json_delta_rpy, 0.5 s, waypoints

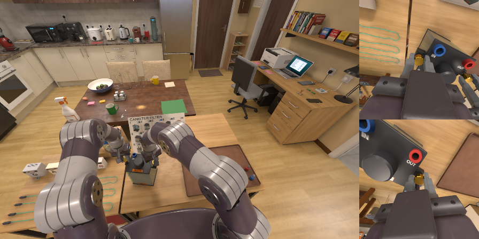R 440 81 962, 0 0 -100, 49 -87 0, 26. L 483 247 961, -1 0 -100, 1 -100 0, 26. Base. Camera 25 -11 1689, 71 -10 -69, -14 -99 0

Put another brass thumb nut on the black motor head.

{"right": {"position": {"x": -1.9, "y": -0.6, "z": -4.0}, "rotation": {"roll": 0.0, "pitch": 0.0, "yaw": -64.4}, "grip": 0.00}, "left": {"position": {"x": -1.1, "y": 0.0, "z": -0.1}, "rotation": {"roll": -0.7, "pitch": -0.5, "yaw": -64.0}, "grip": 0.00}, "base": {"forward": -0.1, "left": -0.1, "turn_left": 0.0}}
